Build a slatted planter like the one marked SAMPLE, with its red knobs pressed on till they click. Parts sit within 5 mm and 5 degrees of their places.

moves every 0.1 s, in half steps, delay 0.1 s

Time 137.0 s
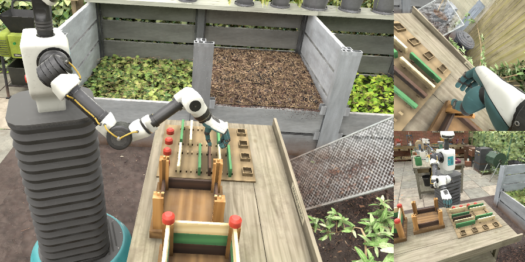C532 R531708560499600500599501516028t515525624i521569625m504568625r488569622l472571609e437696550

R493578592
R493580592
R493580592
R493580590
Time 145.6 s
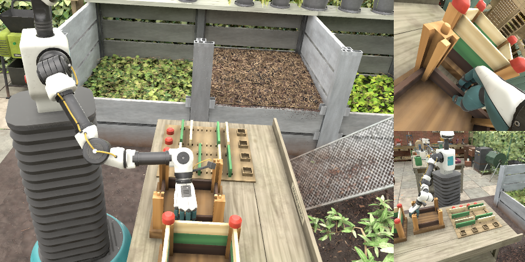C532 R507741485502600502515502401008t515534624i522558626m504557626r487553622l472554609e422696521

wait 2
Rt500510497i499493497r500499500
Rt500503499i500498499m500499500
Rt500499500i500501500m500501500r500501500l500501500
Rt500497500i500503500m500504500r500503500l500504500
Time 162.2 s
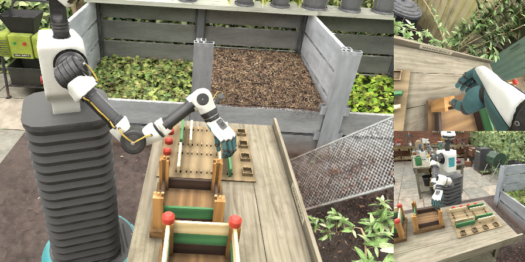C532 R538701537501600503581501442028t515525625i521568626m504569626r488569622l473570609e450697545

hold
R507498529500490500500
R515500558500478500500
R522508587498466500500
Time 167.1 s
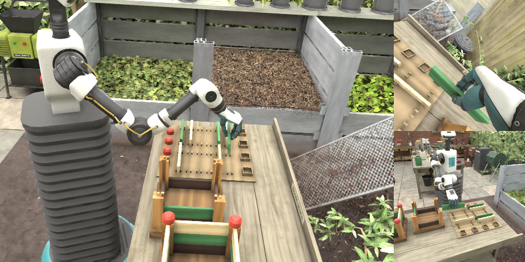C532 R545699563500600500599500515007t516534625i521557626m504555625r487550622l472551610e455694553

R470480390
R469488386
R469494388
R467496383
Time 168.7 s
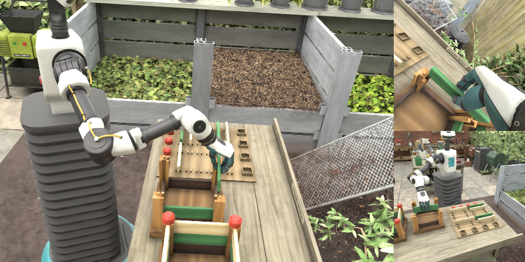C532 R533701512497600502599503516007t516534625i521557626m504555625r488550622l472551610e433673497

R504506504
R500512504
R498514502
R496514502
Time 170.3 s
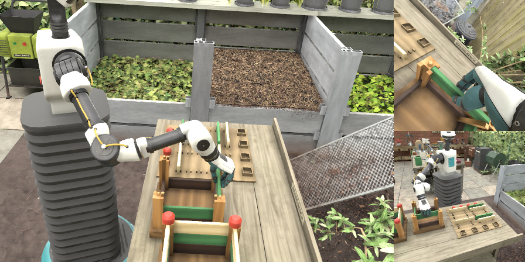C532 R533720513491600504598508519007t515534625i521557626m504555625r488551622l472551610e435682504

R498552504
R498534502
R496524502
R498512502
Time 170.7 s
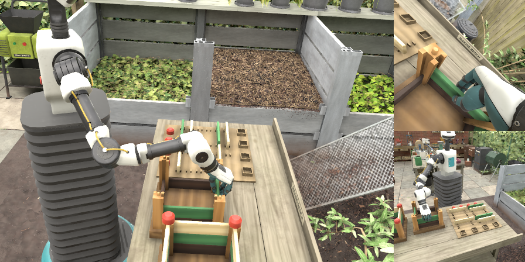C532 R533730513491600503598508519008t515534625i521557626m504555625r488551622l472551610e434687508

R498502502
hold
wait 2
Rt499508498i500495499m500499500r500498499
Rt499500500i500500501m500499500r500499500
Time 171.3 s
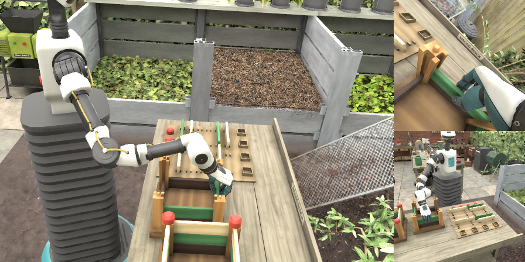C532 R533731513491600503598508519008t515534625i521557626m504555625r488550622l472551610e434688508

Rt500498500i500502500m500502500r500502500l500502500
Rt500496500i500504500m500504500r500505500l500505500
Rt500491499i500512498m500513500r500516500l500513500
Rt500491499i500512498m500512500r501513500l500517500
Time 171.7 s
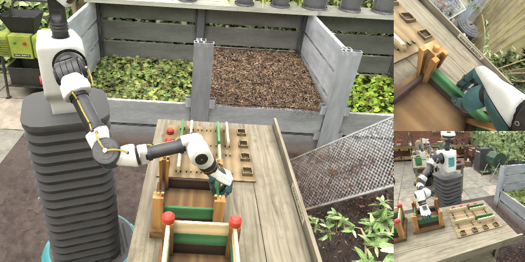C532 R533731513491600503598508519014t515530625i521561627m504558626r487554622l472554610e434688508

Rt500496500i500507499
Ri500501500r500505500l500508499
Rt500502500
R498496502
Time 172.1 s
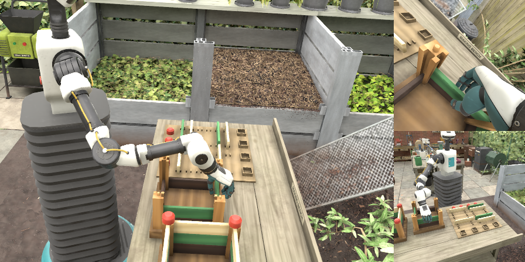C532 R533731513491600503598508519030t515524625i521569625m504569625r488567622l472570609e434688508

R498482502
R498456502i500499500
R498426502
R498404502
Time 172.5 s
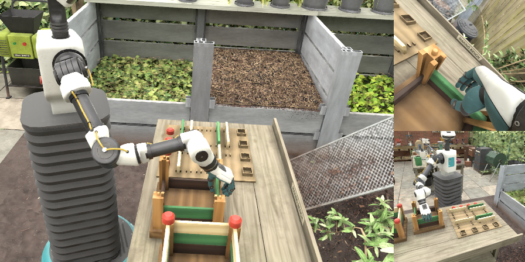C532 R533726513491600503598508519028t515525624i521568625m504569625r488568622l472571609e434687507

R500396504
R503392512
R510410533
R523442563498500498500
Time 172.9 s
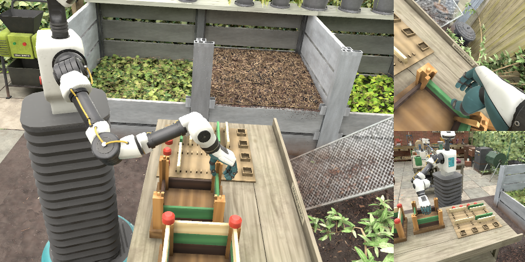C532 R534707514492600503598508519028t515525624i521568625m504569625r488568622l472571609e437680503

R534472588498502496500
R541488601498502496500
R538494593498502496500
R531496578496502496500
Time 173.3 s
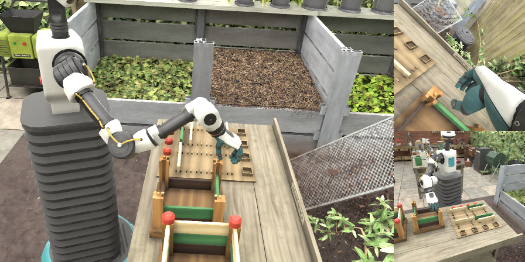C532 R541702530494600503598506518028t515525624i521568625m504569625r488569622l472571609e446686518

R518498550
R507496525
hold
R496496500
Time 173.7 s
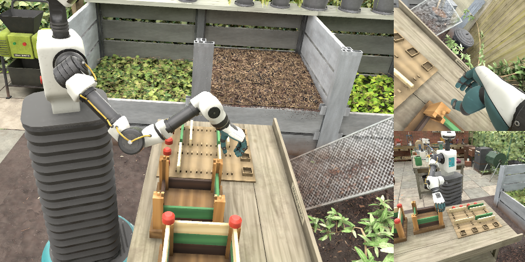C532 R545702539495600501598504517028t515525624i521568625m504569625r488569622l472571609e452689531

hold
hold
B501506500
B503515500
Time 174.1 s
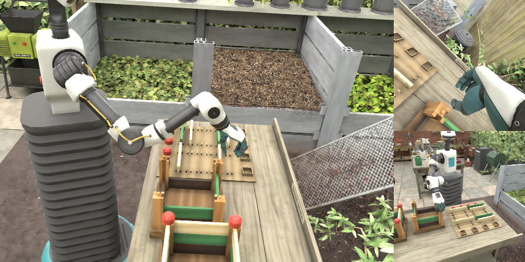C532 R544702539495600501598504517028t515525624i521568625m504569625r488569622l472571609e452689531

B504527500
B506539501
B507549501
B509556501
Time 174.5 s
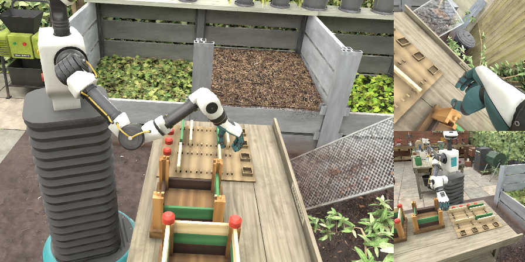C532 R542702551495600502598504517028t515525624i521568625m504569625r488569622l472571609e451689542

B510561501
B511566501
B510568500
B510567500
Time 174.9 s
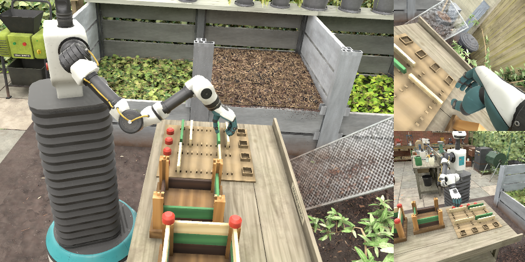C532 R538702578495600501598504517028t515525624i521568625m504569625r488568622l472571609e447689567

B510566501
B510562501
B509556501
B507548501
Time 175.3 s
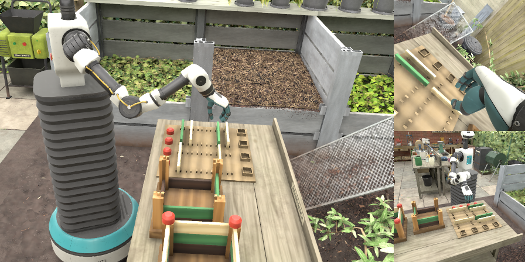C532 R533702606495600501598504517028t515525624i521568625m504569625r488569622l472571609e442689594

B506539501
B504529500
B503517500
hold
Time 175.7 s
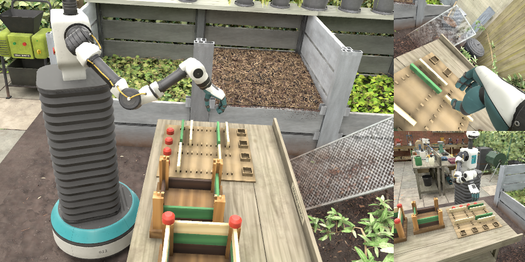C532 R531702621495600501598504518028t515525624i521568625m504569625r488569622l472571609e439689610

hold
hold
hold
hold
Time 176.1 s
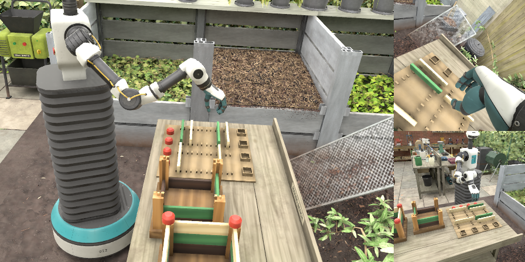C532 R531702620495600502598504518028t515525624i521568625m504569625r488569622l472571609e439689612

hold
hold
hold
hold
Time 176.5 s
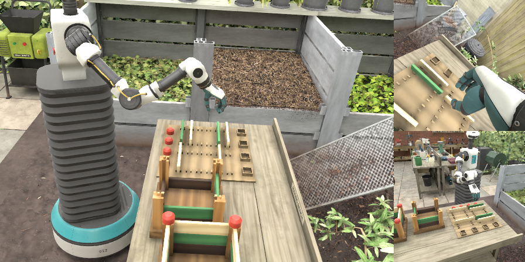C532 R531702622496600501598504518028t515525624i521568625m504569625r488569622l472571609e439689613

hold
hold
R504518521
R511542538498502498500
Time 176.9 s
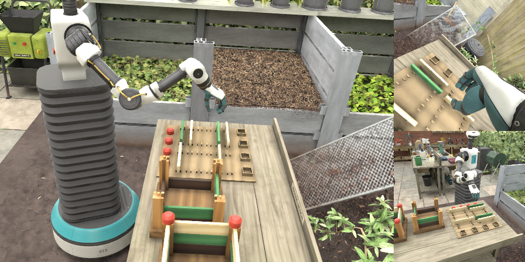C532 R531702621495600501598504518028t515525624i521568625m504569625r488568622l472571609e439689613

R519568557
R524580563499502496500
R526586568
R524586565499502496500
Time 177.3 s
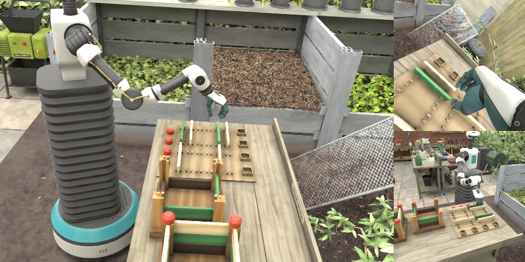C532 R536716632497600501599503516028t515525624i521568625m504569625r488569622l472571609e439694623

R524584565499502496500
R522582563499502496500
R516574548499502496500
R510562531
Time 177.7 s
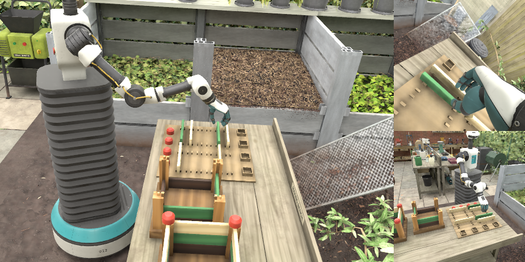C532 R541733644499600500599501515028t515525624i521568625m504569625r488569622l472571609e439697636

R502538514
hold
hold
hold
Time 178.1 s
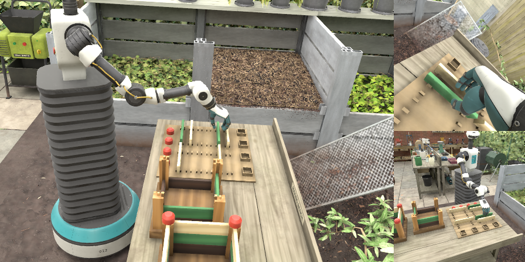C532 R542741647499600500599501515028t515525624i521568625m504569625r488569622l472571609e439698641

R498516502t500505500i500495500m500495500r500494500l500495500
R498536502
R498548502i500494500m500495500r500494500l500495500
R498542502500500498500t500504500i500494500m500494500r500494499l500495500
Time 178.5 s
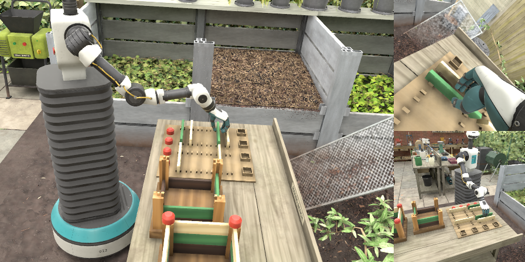C532 R542745647500600500599500515020t515529624i521564626m504564626r488563622l472567609e438698641

R498526502i500494500m500495500r500494500
Rt500504500i500494500m500494500r500494500l500495500
Rt500504500m500494500r500495500l501496500
Rt500499500i500499500m500494500r500494500l501496500
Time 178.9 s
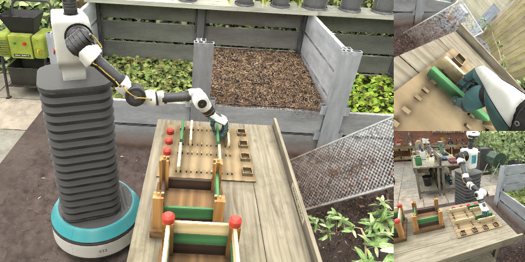C532 R542750647500600500599500515011t515532625i521558626m504558626r488556622l472561609e438698642

Ri500500499m500494500l500496500
Rt500506498i500495498m500499499r500496500l500492500
Rt501513497i500493498
Rt501517495i500491498m500499498
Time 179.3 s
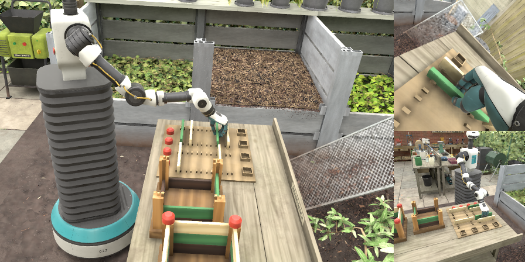C532 R542750647500600500599500515009t515531624i521557625m504554626r487551622l472554609e438698642

Rm500497498r500497498
R496496501t500514496i499491497r501496498
hold
R496490501
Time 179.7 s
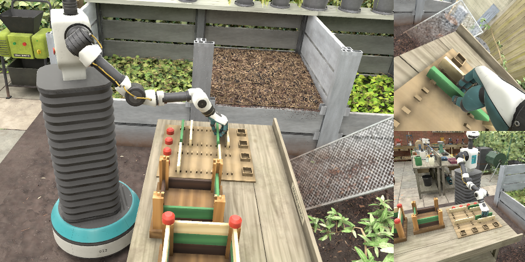C532 R542750647500600500599500515007t516533624i521557626m504555625r487551622l473551609e438698642

R498464502
R498432502
R498398500
R495384493500502500500
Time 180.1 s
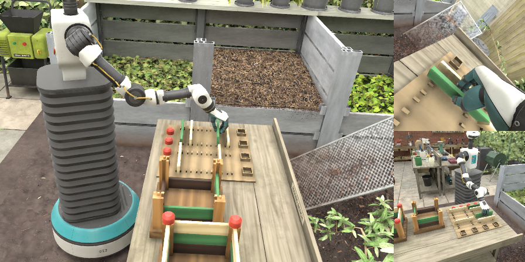C532 R542743647500600500599500515008t516533625i521557626m504554625r488551622l473551609e438698641

R488388470500512500500
R479408443500524500500
R472432416500534502500
R468444403500540502500
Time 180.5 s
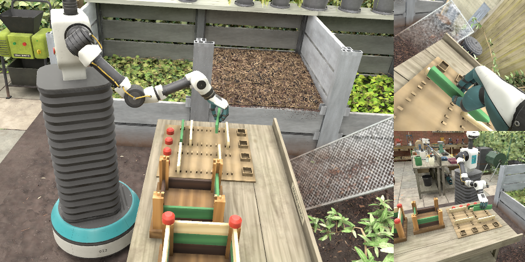C532 R540723639501600500600499504007t516533625i521557626m504554625r488551622l473551609e438697636

R466454401500542500500
R466454403498542500500i500490496m500498499
R466456403498542500500
R468454401500542500500
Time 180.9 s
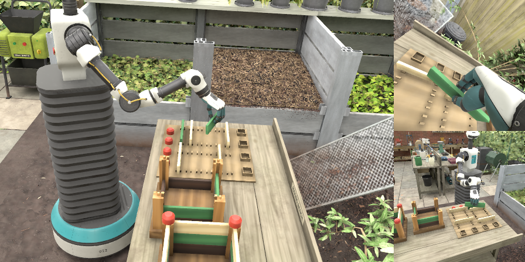C532 R534715620500600500597500476007t516533625i521556626m504554625r488551622l473551609e436697624

R468456403500540500500
R468454401500542500500
R466456401500542502500
R466454401500542502500
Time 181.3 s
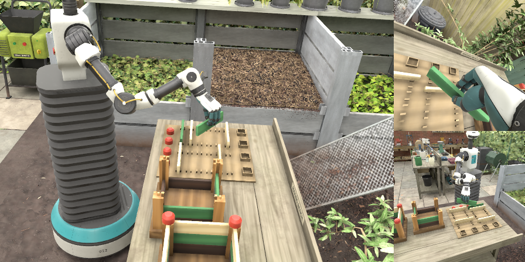C532 R528707600501600500587499450007t516533625i521556626m504554625r488551622l473551609e433694610

R466454401500540500500
R466456403500540500500
R466462401498542500500
R466468401498542500500
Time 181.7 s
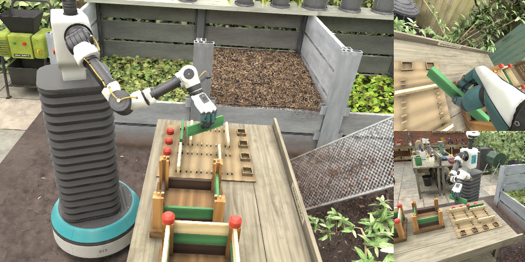C532 R522699581500600501570500428007t516533625i521556626m504554625r488551622l473551609e431686597

R466474401500542500500t499514496m501499500
R466478401500542502500
R466484403500542502500
R468490403498542500500
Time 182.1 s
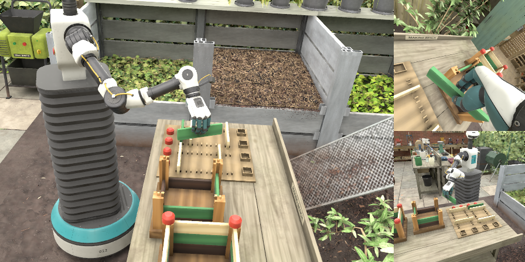C532 R516695561500600500547500411008t516533625i521556626m504555625r488551622l473551609e429679589

R466494401498542500500
R467502407500540500500
R474520430500530500500
R483540460498518500500
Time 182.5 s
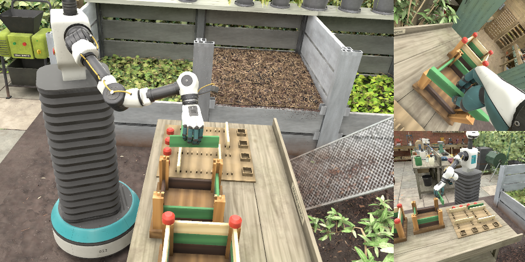C532 R510695542500600501521501402008t516533625i521556626m505555625r488551622l473551609e429673585

R492532483498508500500
hold
hold
R495496505
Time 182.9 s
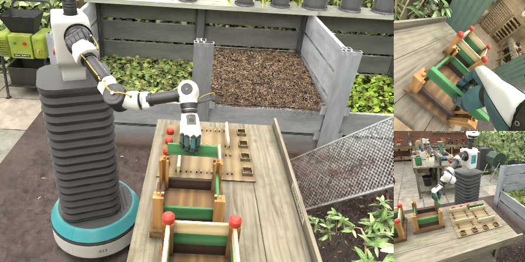C532 R509701538500600500515500401008t516533625i521556626m505555625r488551622l473551609e429674586

hold
hold
hold
R496500498506500499500
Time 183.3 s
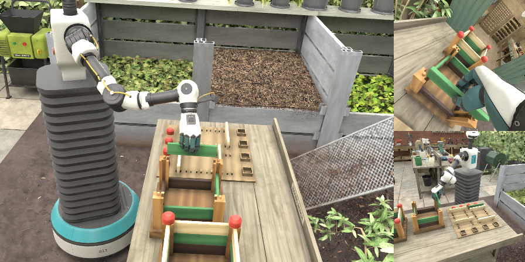C532 R509701538500600500515500401008t516533625i521556626m505555625r488551622l473551609e429674585

R495504493512500497500
R495510493512500497500
R496512498
R498516504
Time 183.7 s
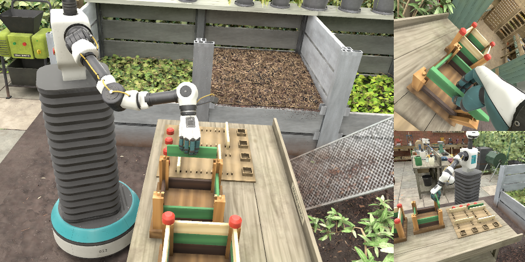C532 R508703537501600507515506401008t516533625i521556626m505555625r488551622l473551609e428672584

R497514506
R496516503
R496516501
R496518501
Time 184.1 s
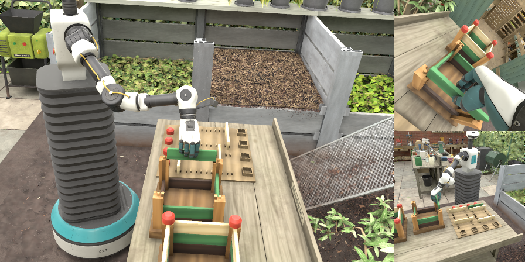C532 R508707537501600507515507401008t516533625i521556626m505555625r488551622l473551609e428674584

R498516502
hold
R498500504
R496496503
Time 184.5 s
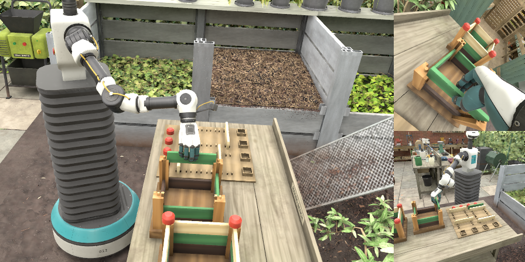C532 R509710537501600507515507401008t516533625i521556626m505555625r488551622l473551609e428675585

hold
hold
R498518502
R498544502
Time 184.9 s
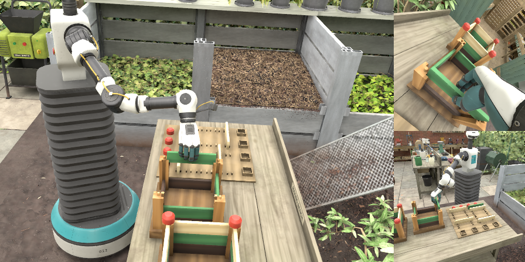C532 R508710537501600507515506401008t516533625i521556626m505555625r488551622l473551609e427675585

R498570504500500502500
R498576502
R498568504t500514495i499490496m499500500
R496550503
